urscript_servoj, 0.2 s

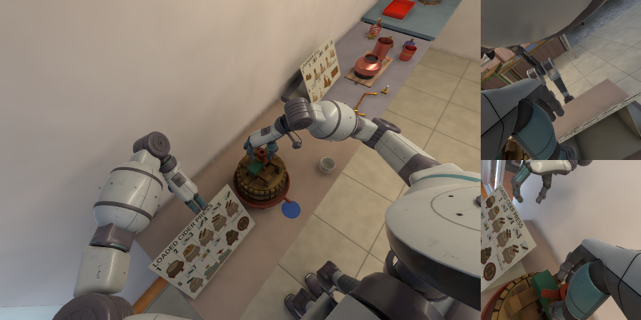R joints 69 42 -40 126 61 -86 19, 601 -82 345, -1 0 -100, 72 70 0, 45, tips 21 25 153, 30 90 154, 6 91 154. L joints 114 47 -95 93 124 -108 -120, 620 252 352, -1 0 -100, 98 17 -1, 61, tips 22 -17 153, 30 -99 155, 6 -99 155. Torso joints 492. Base. Camera 244 264 1104, 44 -30 -85, -64 -77 -6
servoj([1.2003, 0.7324, -0.7015, 2.2060, 1.0577, -1.5084, 0.3284]) # right
rq_move(159) # right
set_thumb([0.021, 0.025, 0.153]) # right
set_index([0.030, 0.090, 0.154]) # right
set_middle([0.006, 0.091, 0.154]) # right
servoj([1.9957, 0.8274, -1.6576, 1.6233, 2.1562, -1.8829, -2.0953]) # left
rq_move(124) # left
set_thumb([0.022, -0.017, 0.153]) # left
set_index([0.030, -0.099, 0.155]) # left
set_middle([0.006, -0.099, 0.155]) # left
set_torso([0.492])
set_base([0.000, 0.000, 0.0000])

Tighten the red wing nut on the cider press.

servoj([1.2121, 0.6876, -0.7276, 2.2078, 1.0179, -1.5177, 0.3604]) # right
rq_move(144) # right
set_thumb([0.021, 0.020, 0.153]) # right
set_index([0.030, 0.095, 0.154]) # right
set_middle([0.006, 0.096, 0.154]) # right
servoj([1.9954, 0.8275, -1.6576, 1.6219, 2.1560, -1.8833, -2.0971]) # left
rq_move(123) # left
set_index([0.030, -0.099, 0.154]) # left
